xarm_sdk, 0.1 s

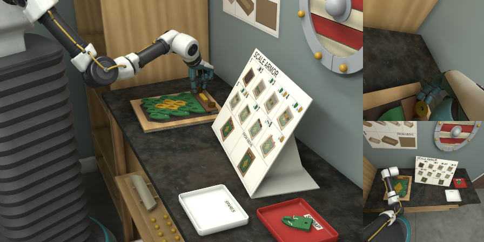R 529 -381 48, -1 -1 -100, 97 26 -1, 32, tips 15 24 124, 24 70 126, 6 70 126, -10 41 64, -22 39 58. Base. Camera -675 -1574 748, 61 66 -44, 72 -69 -4
arm.set_servo_cartesian([528.7, -380.8, 48.4, -179.6, 0.4, 104.9])
arm.set_gripper_position(279)
arm.move_thumb(14.7, 23.6, 124.1)
arm.move_index(23.6, 70.1, 125.6)
arm.move_middle(6.0, 70.0, 125.6)
arm.move_ring(-9.6, 40.7, 63.6)
arm.move_little(-21.7, 39.4, 58.0)
base.move(0.0, 0.0, 0.0)

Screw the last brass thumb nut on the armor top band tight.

arm.set_servo_cartesian([530.0, -380.7, 49.4, -179.9, -0.2, 129.8])
arm.set_gripper_position(200)
arm.move_thumb(14.7, 27.6, 124.1)
arm.move_index(23.6, 64.1, 125.6)
arm.move_middle(6.0, 64.0, 125.6)
arm.move_ring(-9.7, 40.3, 65.5)
arm.move_little(-21.6, 39.5, 59.5)
base.move(-0.1, -0.1, 0.0)
